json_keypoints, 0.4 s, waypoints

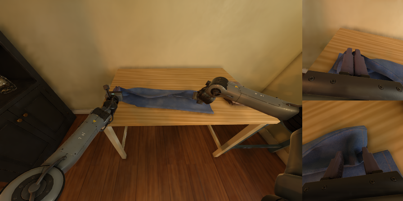R 506 -616 829, 47 -55 -69, -76 -65 0, 45. L 827 -140 895, 87 -48 -13, -49 -87 0, 6. Base. Head -32 45. Camera 229 -43 1334, 60 -37 -71, -53 -85 0
{"right": {"points": [449.4, -550.1, 911.8, 530.7, -594.6, 828.9, 481.6, -636.7, 828.7]}, "left": {"points": [722.7, -82.4, 910.6, 820.3, -151.6, 894.6, 833.1, -128.6, 894.6]}, "base": [0.0, 0.0, 0.000], "head": [-0.558, 0.785]}

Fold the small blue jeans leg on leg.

{"right": {"points": [449.1, -551.7, 939.7, 531.3, -593.6, 855.2, 475.8, -637.6, 852.8]}, "left": {"points": [722.7, -82.3, 910.7, 820.1, -152.0, 894.7, 833.3, -128.1, 894.6]}, "base": [-0.1, 0.0, 0.000], "head": [-0.556, 0.785]}
